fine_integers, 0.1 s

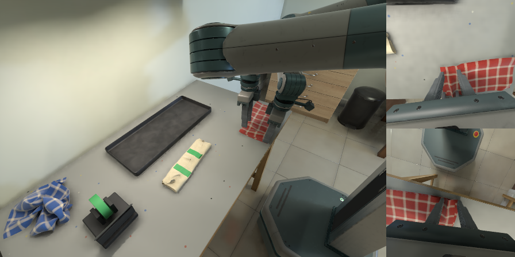R 371 110 795, 9 0 -100, -13 99 -1, 42. L 477 107 827, -9 0 -100, 12 -99 -1, 40. Base. Camera 252 743 1378, 48 -56 -67, -79 -62 -5
37122,10986,79481,-1942,30466,-126,4156,47728,10729,82668,-31308,-1866,1391,4000,0,0,0

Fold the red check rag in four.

37076,10793,79198,-1943,30547,-59,3156,47744,10735,82670,-31309,-1865,1395,4000,-3,-9,-3
